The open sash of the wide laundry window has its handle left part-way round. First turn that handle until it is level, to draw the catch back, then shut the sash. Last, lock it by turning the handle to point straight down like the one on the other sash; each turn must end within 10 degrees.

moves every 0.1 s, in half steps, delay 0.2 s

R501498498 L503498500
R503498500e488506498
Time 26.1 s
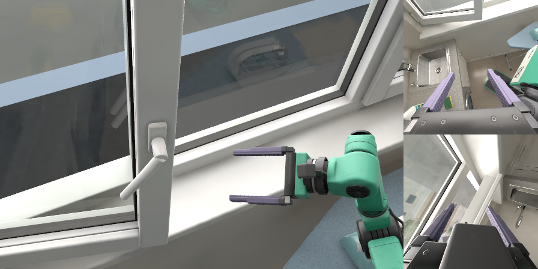C552 R533707388411541522495539408080e620745380 L528684246471581552593511536080e576687175

Re468518495
Re452524492 L501500498
Re446522490
Re445520488
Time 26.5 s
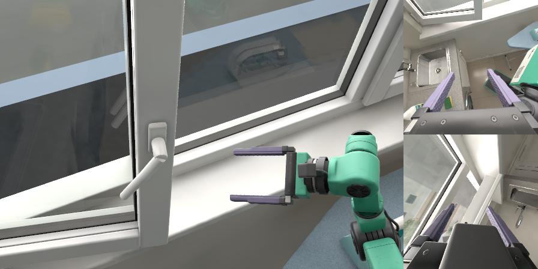C552 R533707388411540521496539408080e617747379 L528684246471581552593511536080e576687175

Re445518486
R499496489507500498500
R496490476517500498500e512484510
R495482462529500496500e537466525
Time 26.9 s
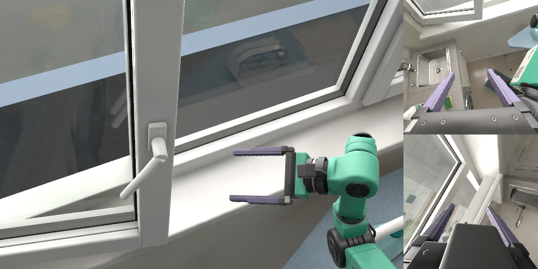C552 R533707388411540522496539408080e606752376 L528684246471581552593510536080e576687175

R492476450538500492500
R484472440544500490500
R478470438550498487500e505406541
R479472447547498487500e506396533
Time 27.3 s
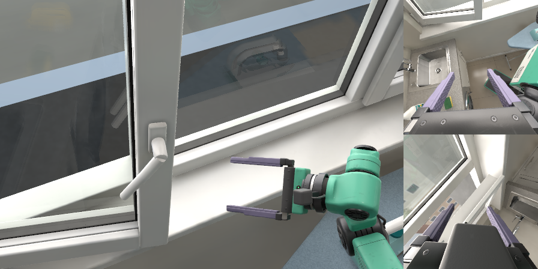C552 R531703380413539531498560420080e609745381 L528684246471581552593511536080e576687175

R483476458539500488500e494408523
R487478466533500488500e467434512
R484476463537500486500e426456502
R476470457544500481500e398454489 Le500500500
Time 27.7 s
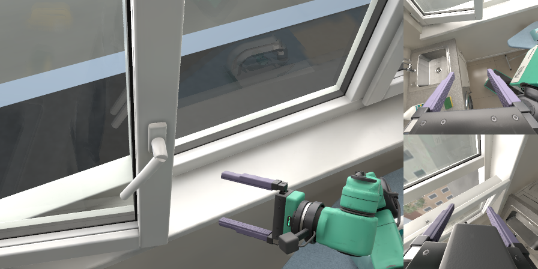C552 R526698369417535544504582443080e610724388 L528684246471581552593511536080e576687175

R471468453546500478500e407438481 Le500500500
R470470455545502477500e441414480
R472470459545504477500e469392475
R474468466546504476500e482386465
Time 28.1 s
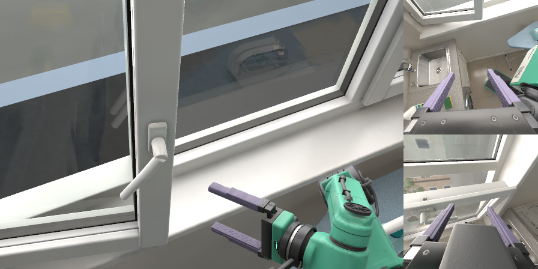C552 R521692361422531555517594471080e592713386 L527684246471581551593511536080e577687175

R471468469546504473500e483394455
R466470472544506469500e476408447
R462470477542506467500e471426440
R458470479542506467500e471438437
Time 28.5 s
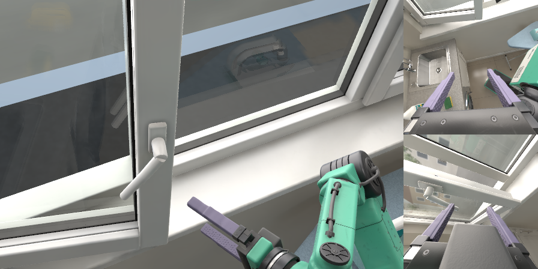C552 R514686353430524567535594503080e586690378 L528684246471581552593511536080e577687175

R457472480541508466500e475442433
R458472481540508463500e480446427
R462472487536508465500e486452426
R464476491531508469500e489460431
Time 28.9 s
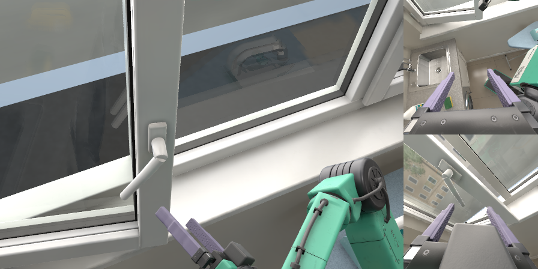C552 R504680349441517579558577527080e580675364 L527684246471581552593510536080e576687175

R471482494523506475500e491472441
R478490498515504481500e493484458
R487494500509502489500e495492475
R496496502504500495500
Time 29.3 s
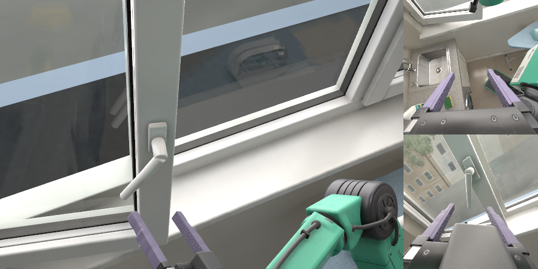C552 R497675347449511585574556537080e577666350 L528684245471581552593510536080e577687175

hold
hold
R504500501
hold
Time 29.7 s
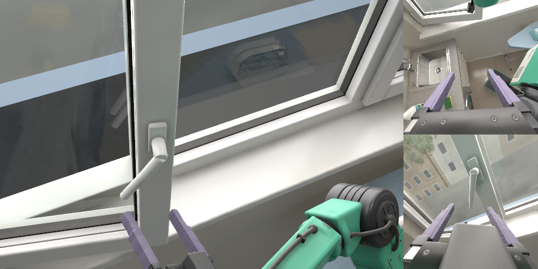C552 R495674347450511586577552538080e577665346 L528684246471581552593510536080e577687175

hold
R505500504
hold
hold
hold
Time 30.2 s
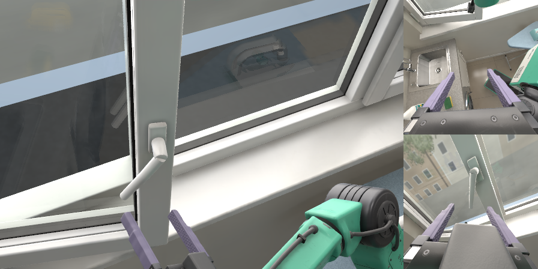C552 R495675347450511586576552538080e577665346 L527684246471581552593510536080e576687175

R504498501
R503498503500500500480
R494502516
R485506534498500499478
R475508552500500497500
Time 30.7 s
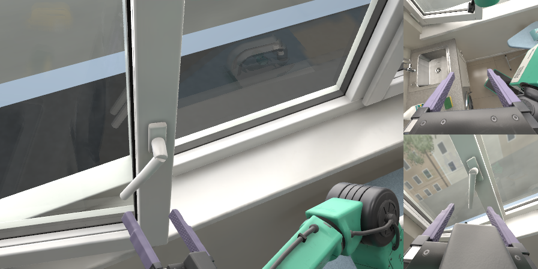C552 R496675347450511586577552538074e577665347 L528684246471581552593510536080e576687175

R471510564500500497492
R472510560
R478506546501498498492
R486502533
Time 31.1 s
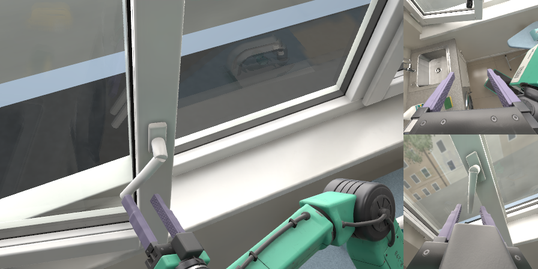C552 R490676356450512586578551538044e576668351 L528684246471581552593510536080e576687175

R494500521
R498500512500500500500
hold
hold
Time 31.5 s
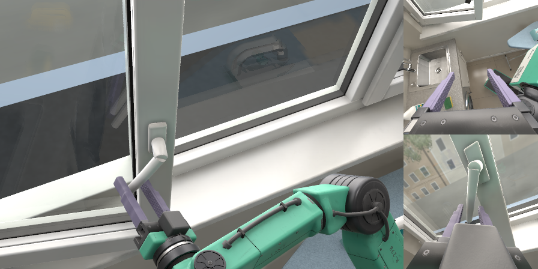C552 R486678364450512586578550539036e576669354 L528684246471581552593510536080e577687175

R503498500500500500464
hold
hold
hold
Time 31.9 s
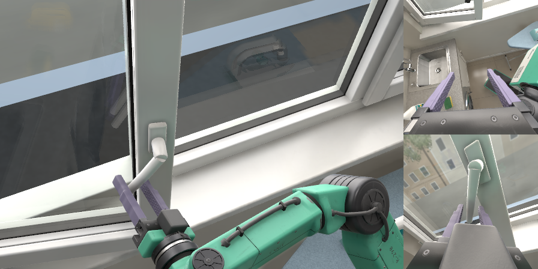C552 R485678365450512586578549538036e576670354 L528684246471581552593510536080e576687175

hold
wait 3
R497494500497500513500
R490488500494500523500
R480478496492500538500
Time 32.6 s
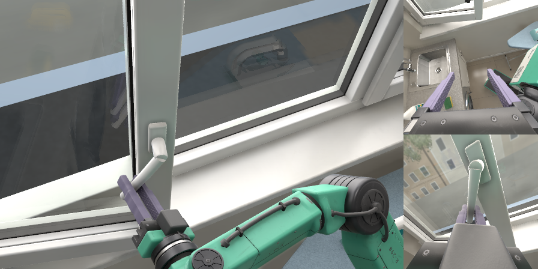C552 R485678364450512586578550538017e576670353 L527684246471581552593510536080e577687175

R471470494491498549500
R472464493491498552500
R475460493491498552500
R478458492491498552500
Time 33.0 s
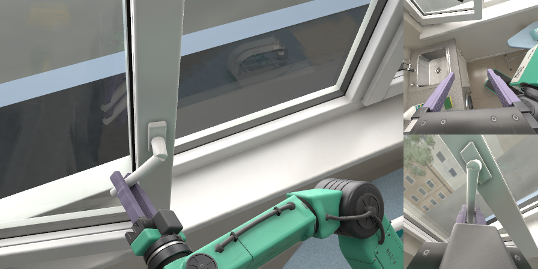C552 R482675364449505586564569534017e573671352 L528684246471581552593511536080e576687175

R482456493492496551500
R485454493492496551500
R489452494492498551500e492496475
R494450495491498552500e492494472
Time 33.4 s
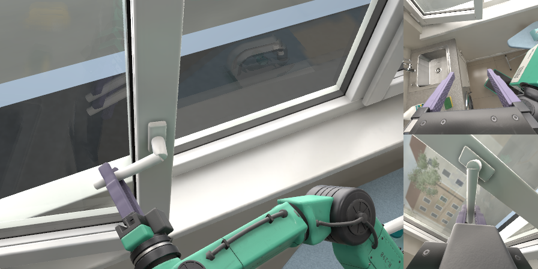C552 R477668363449494586538588528017e570672349 L527684246471581552593510536080e577687175

R497450495492498551500e493494474
R501456496493498543500e495494475
R505462497496498536500e495496481
R507468498498498527500
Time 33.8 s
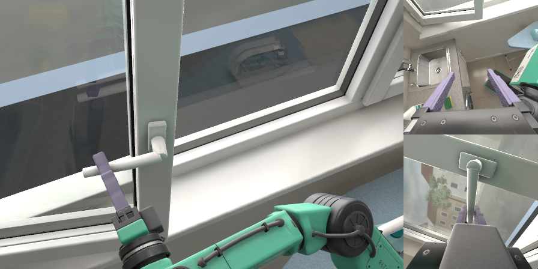C552 R475661363453485587508597522017e568671344 L527684246471581552593510536080e577687175

R507472501499498520500
R505480509500498510500
R503490521502494501500
R498496540504490493500
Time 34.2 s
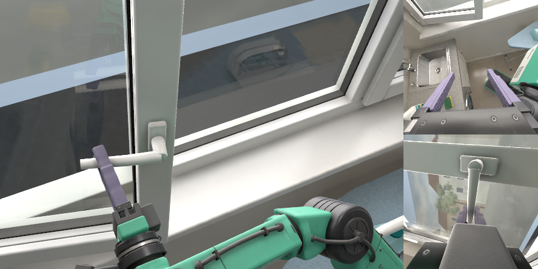C552 R475657363455480587493598519017e568670342 L527684246471581552593510536080e577687175

R493502559505486488500
R488502578503484490500
R483502587502482494500
R481502583501484496500
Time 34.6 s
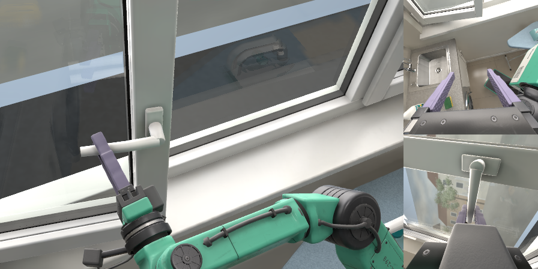C552 R473657370447480582495598520017e571670348 L528684245471580552593510536080e577687175

R484502570501488496500
R489504548501492496500
R496504530501494496500
R500504516
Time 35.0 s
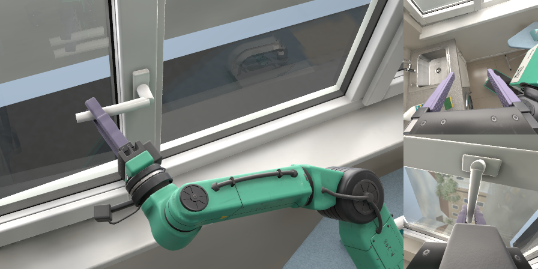C552 R468657387436480574493598521017e576673359 L527684247471581552593510535080e576687175

R501504511501498496500
R503504513501498496500
R499504517501496496500
R498504519
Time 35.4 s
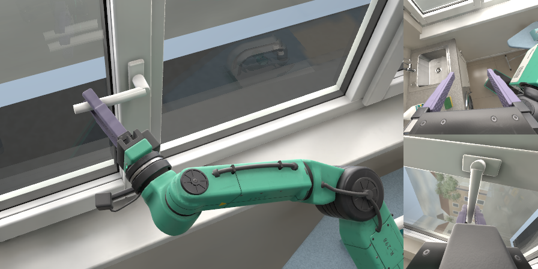C552 R466657390434480572492598520017e577675362 L528684245471581552593510536080e577687175

R499504517501498496500
R503504513
R503504513501500496500
hold
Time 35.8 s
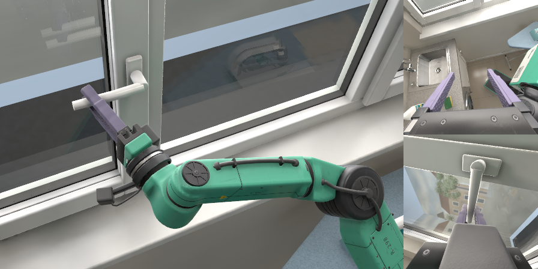C552 R465657392432480571492598520017e577675363 L528684245471581552593510536080e577687175

hold
R499510514505500488500
R497520516511500478500
R500534518519502464500
R502550520524502452500
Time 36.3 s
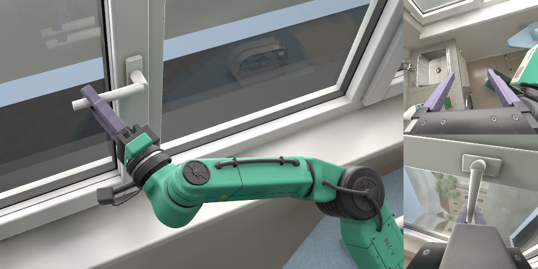C552 R465657392432481570493598520017e578676363 L528684245471581552593510536080e577687175

R508556522525502448500
R511558524525502448500 L502498510
R517556527525502448500
R523554529523502447500
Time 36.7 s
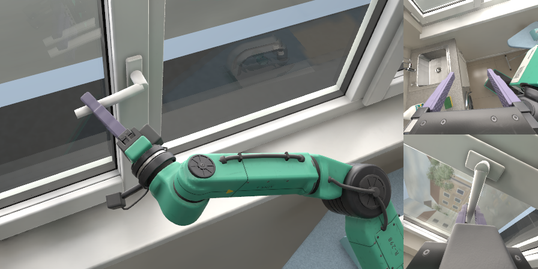C552 R466663392428488568518592535018e581675365 L528684245471580552593510536080e576687175

R527550530523504447500
R531546531523504449500
R537542530523504449500e517504514
R541538531523504449500e516512518
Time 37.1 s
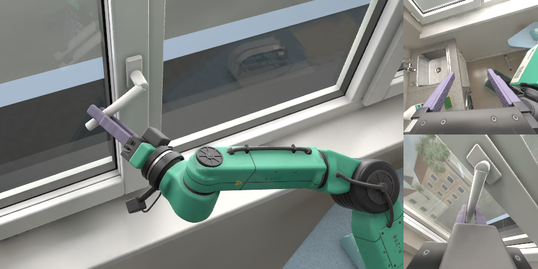C552 R469671394426501567546574550018e585675367 L527684245471580552593510536080e577687175

R547534531523504449500e514512517
R550528531526504449500
R553522530525504451500
R554516529524504452500e506504508
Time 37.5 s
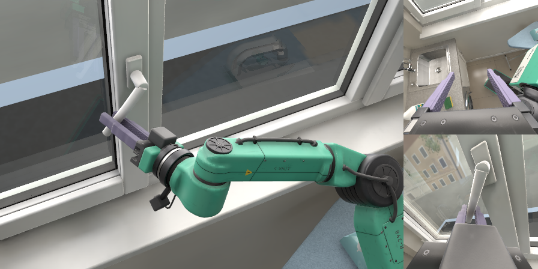C552 R474677397428513568565545561018e589676371 L527684245471581552593510536080e577687175

R551510529523504457500
R548506527520504462500
R542502524517504470500
R535498521513504477500
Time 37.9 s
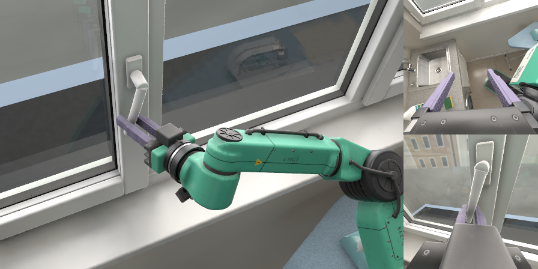C552 R481681400434523571575512566018e592677373 L527684245471581552593510536080e577687175

R532496518511504483500
R527496517507504488500
R524496515506504492500
hold
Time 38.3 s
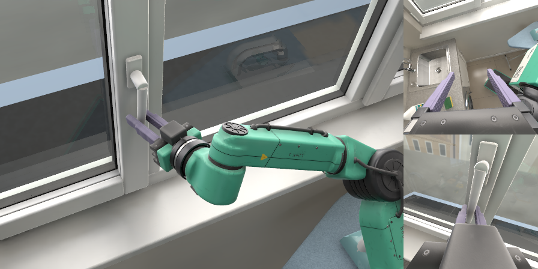C552 R485681402438528573575494566018e594676373 L527684245471581552593510536080e577687175

hold
hold
R512500507498504506540
R506500502493504515540
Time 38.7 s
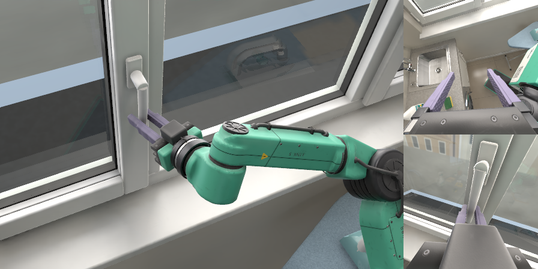C552 R485681402439528574575492566018e594676373 L527684245471581552593510536080e577687175

R506500499495502512540
R507502495500502503540
R505502488501502498524
R504498480501500498500
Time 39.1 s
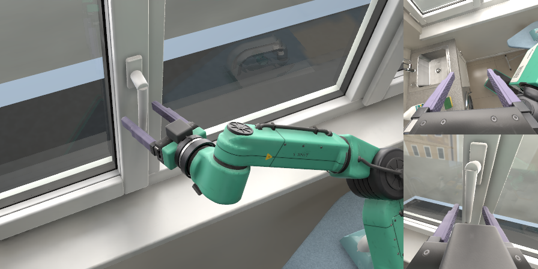C552 R487681403438526574576501564057e594676373 L529683246471581552593511535080e577687175

R517492470
R533486463e517500504
R548480454e519502508
R556478448
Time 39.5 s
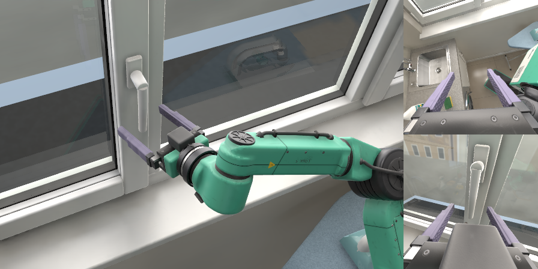C552 R488680398438526574577500564080e595676373 L527684246471581552593510536080e576687175

R554478443
R548480444e510500500
R538484451
R528490466
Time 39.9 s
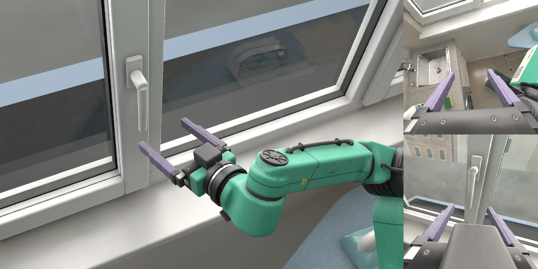C552 R499676387438525574576500564080e599675374 L528684246471581552593511536080e576687175

R517492483
hold
hold
hold
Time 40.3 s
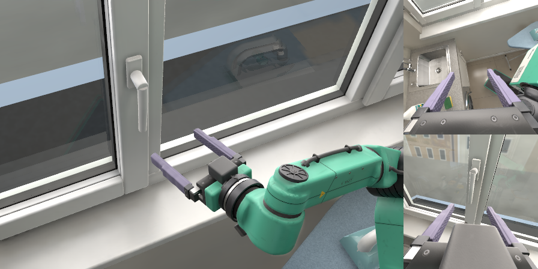C552 R504674380438526574577500564080e601675374 L528684246471581552593510536080e576687175

hold
hold
hold
hold
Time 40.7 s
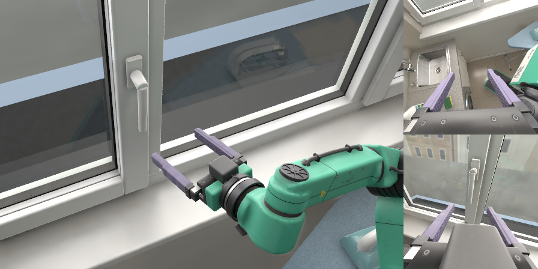C552 R504674380438526574577500564080e601675374 L528684246471581552593510536080e576687175

hold
hold
hold
hold
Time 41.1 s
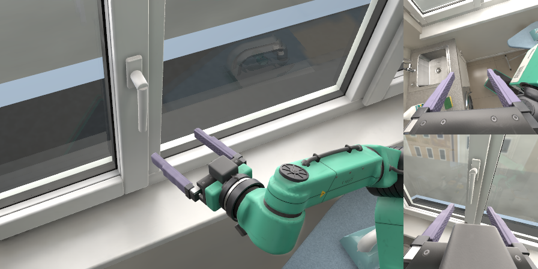C552 R504674380438526574577500564080e601675374 L528684246471581552593510536080e576687175

done
